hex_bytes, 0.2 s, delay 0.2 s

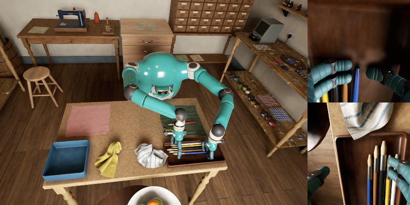R 196 914 577, 4 96 -27, -12 27 96, 101, tips 0 -59 145, 12 58 147, -12 59 146. L 399 995 604, -1 100 0, 13 0 -99, 21, tips 0 19 130, 12 -18 130, -12 -18 131. Base. Camera 1000, 5 69 72, 100 -7 0

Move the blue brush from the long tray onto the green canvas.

80080080080080080033E8008008008008008008008008007FF7FE7FB81D801800D58800800800800800800800800800800800800
